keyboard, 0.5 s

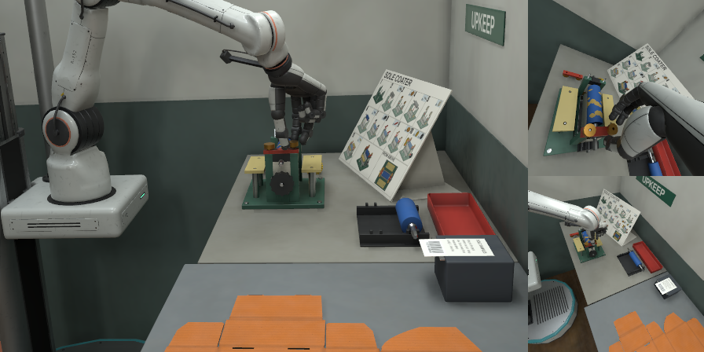R 51 363 1540, 0 100 0, 59 0 81, 35, tips 22 37 177, 33 94 178, 9 94 178, -14 57 93, -30 56 84. Base. Camera 532, -1 28 96, 100 5 0

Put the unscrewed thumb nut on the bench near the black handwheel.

> a1 s1 x20 thumb 0 13 0 index 0 -11 0 middle 0 -12 0
